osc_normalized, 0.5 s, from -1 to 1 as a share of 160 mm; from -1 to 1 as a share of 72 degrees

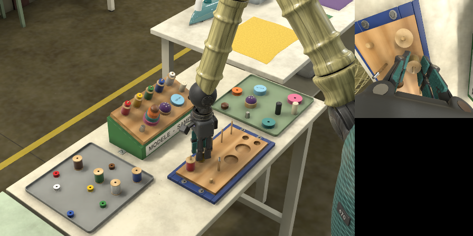R 422 -512 60, 0 0 -100, 10 -99 0, 29. Base. Camera 794 785 1204, -18 -78 -60, -98 22 0

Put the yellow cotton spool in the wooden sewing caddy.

[0.003, 0.004, 0.000, 0.000, 0.000, 0.000, 0.22, 0.000, 0.000, 0.000]
